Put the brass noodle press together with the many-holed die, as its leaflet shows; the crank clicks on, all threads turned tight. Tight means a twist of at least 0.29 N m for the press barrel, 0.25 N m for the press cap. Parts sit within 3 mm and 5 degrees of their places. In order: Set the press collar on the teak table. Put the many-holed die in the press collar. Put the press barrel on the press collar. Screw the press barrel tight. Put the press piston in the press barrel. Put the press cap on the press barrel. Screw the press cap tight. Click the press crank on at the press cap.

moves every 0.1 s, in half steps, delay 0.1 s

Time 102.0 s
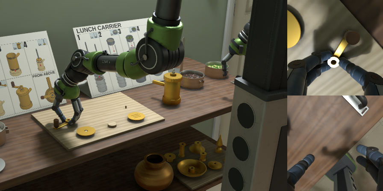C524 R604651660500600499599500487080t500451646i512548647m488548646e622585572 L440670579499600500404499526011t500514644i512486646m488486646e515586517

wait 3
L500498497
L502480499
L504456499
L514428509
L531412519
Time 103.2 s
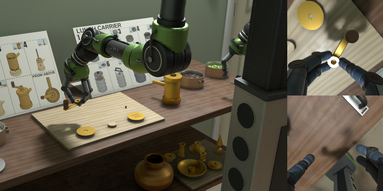C524 R604650660500600499599500487080t500451646i512548647m488548646e622585572 L450651586499600500404499526011t500514644i512486646m488486646e520586513

L612450577
L614458578i500515493
L615462580
L615466580
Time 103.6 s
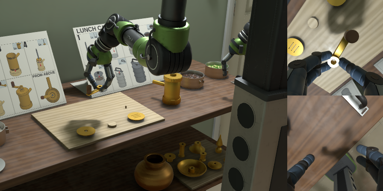C524 R604650660500600499599499487080t500451646i512548647m488548646e622585572 L471642601499600500404499526011t500514644i512486646m488486646e521586515

L616470579
L618472580
L618474580
L618476580
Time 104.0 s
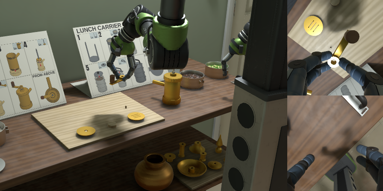C524 R604650660500600499599500487080t500451646i512548647m488548646e622585572 L490638614499600500404499526011t500514644i512486646m488486646e521585524

L618478580
L618478580
L618480580
L618480580
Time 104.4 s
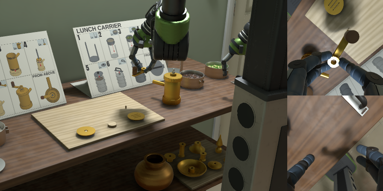C524 R604651660500600499599500487080t500451646i512548647m488548646e622585572 L510634628499600500404499526011t500514644i512486646m488486646e524582537

L616482579
L611484575
L595486562
L574490548
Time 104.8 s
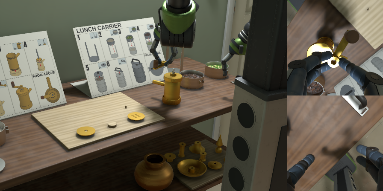C524 R604651660500600499599500487080t500451646i512548647m488548646e622585572 L527632640499600500404499526011t500514644i512486646m488486646e529578548

L543492528
hold
hold
L500498497
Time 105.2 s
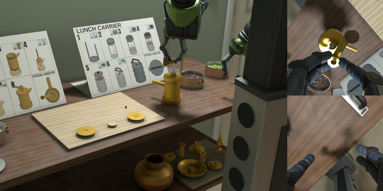C524 R605651660500600499599500487080t500451646i512548647m488548646e622585572 L535631645499600500404499526011t500514644i512486646m488486646e533573556

hold
hold
L501512484493486497500
L502524472486472495500
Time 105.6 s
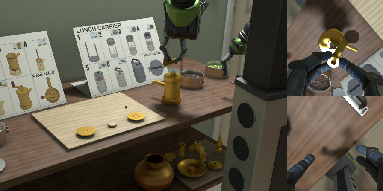C524 R604651660500600499599500487080t500451646i512548647m488548646e622585572 L535632645500600499403500525011t500514644i512486646m488486646e534573556

L500532470485472496500
L499530478490480497500
L499528488
L500526493
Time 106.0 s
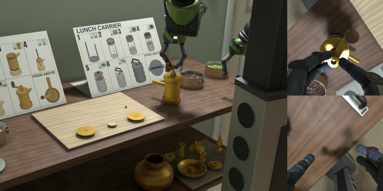C524 R604651660500600499599500487080t500451646i512548647m488548646e622585572 L535637641502600493401503512011t500514644i512486646m488486646e534572558

L499520496
hold
hold
hold
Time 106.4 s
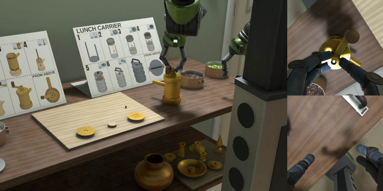C524 R604650660500600499599500487080t500451646i512548647m488548646e622585572 L535640641502600493401503511011t500514644i512486646m488486645e534571559

hold
L499508496t500481491i500519491m500516493
L498516494t500480490
L500522493i500520491m500516493
L499526491
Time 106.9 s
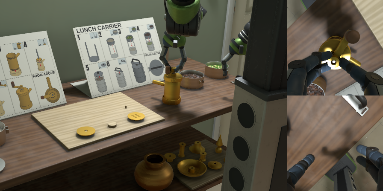C524 R604650660500600499599500487080t500451646i512548647m488548646e622585572 L535640641502600493401503511010t500514644i512486645m488487645e534571559

L499526491
hold
L500510493
L498500494t500478489i500517493
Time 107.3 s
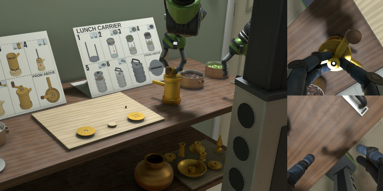C524 R605651660500600499599500487080t500451646i512548647m488548646e622585572 L535641641502600494401503511010t500514644i512486645m488488644e534571559

L499490496
L499482496
L500482497
L500484497
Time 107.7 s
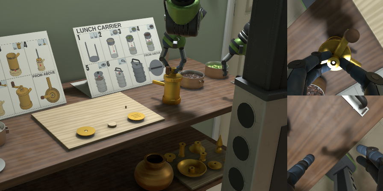C524 R604651661500600499599500487080t500451646i512548647m488548646e622586572 L535640641502600493401503511010t500514644i512485646m488488644e534572559

Li500519492m500515494
hold
hold
L500502497
L500510497
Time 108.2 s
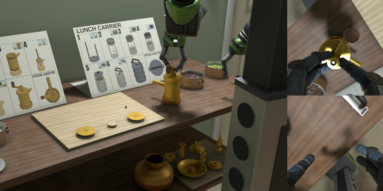C524 R604651660500600499599500487080t500451646i512548647m488548646e622585572 L535639641502600493401503511010t500514644i512485646m488488645e534572559

L499510496
hold
hold
hold
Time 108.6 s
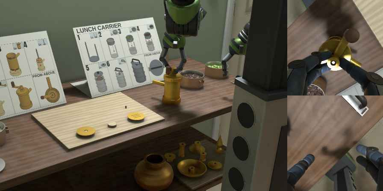C524 R604651660500600499599500487080t500451646i512548647m488548646e622585572 L535641641502600493401503511010t500514644i512485646m488488645e534571559

hold
Lt500489496i500510496m500508497
Lt500501500i500501500m500501500
Lt500501500i500499500m500499500
Lt500502500i500497500m500497500
L499500498t500502500i500496500m500496500
Lt500508500i500491500m500490501
Lt500512500i500490500m500487501
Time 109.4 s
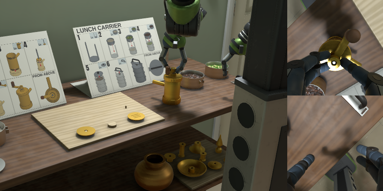C524 R604651660500600499599500487080t500451646i512548647m488548646e622585572 L535641641502600493401503511018t500518644i512482646m488484645e534571559

Lt500510501i500493500m500490501
Lt500504501m500495501
hold
L499486496
L499464496
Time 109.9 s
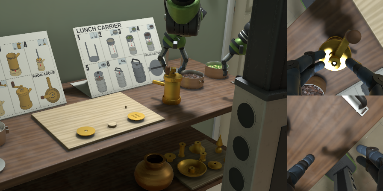C524 R604651660500600499599500487080t500451646i512548647m488548646e622585572 L535641641502600493401503511038t500528645i512474647m488473646e534571559

L499438488
L497418475
L494416445503500500500
L490428408506500501500
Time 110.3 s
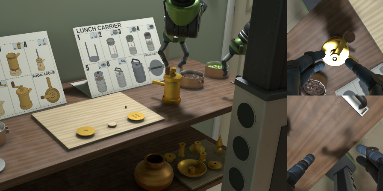C524 R604651660500600499599500487080t500451646i512548647m488548646e622585572 L535633640502600493401503511037t500528645i512473647m488473647e533573557

L489448379507500503500
L489464365510500503500
L487478373
L490488394506500501500
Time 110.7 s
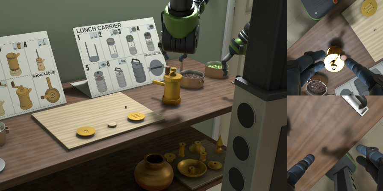C524 R604651660500600499599500487080t500451646i512548647m488548646e622585572 L534622623501600498401502512037t500528645i512473647m488473647e530581539

L492494427
L495498459501500502500
hold
hold
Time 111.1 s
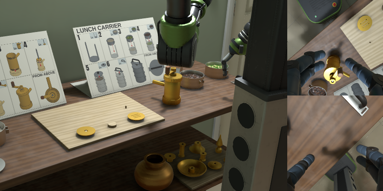C524 R604650660500600499599500487080t500451646i512548647m488548646e622585572 L532621609501600501401501512037t500528645i512473647m488473647e527585526

hold
hold
hold
hold
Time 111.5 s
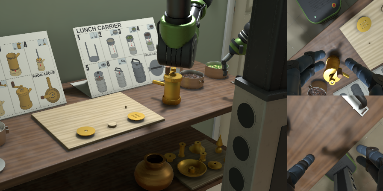C524 R604651660500600499599500487080t500451646i512548647m488548646e622585572 L532621609500600500401500512037t500528645i512473647m488473647e527585525

hold
L499500496
hold
hold
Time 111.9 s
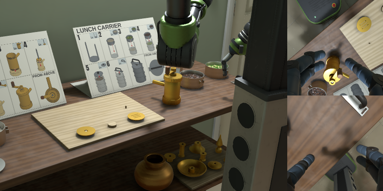C524 R604651660500600499599500487080t500451646i512548647m488548646e622585572 L532621609500600500401500512037t500528645i512473647m488473647e527585525

hold
hold
hold
hold
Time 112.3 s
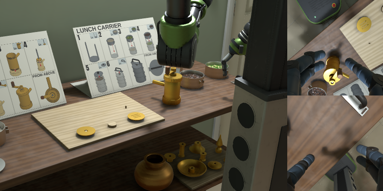C524 R604651660500600499599500487080t500451646i512548647m488548646e622585572 L532621608500600500401500512037t500528645i512473647m488473647e527585525

done
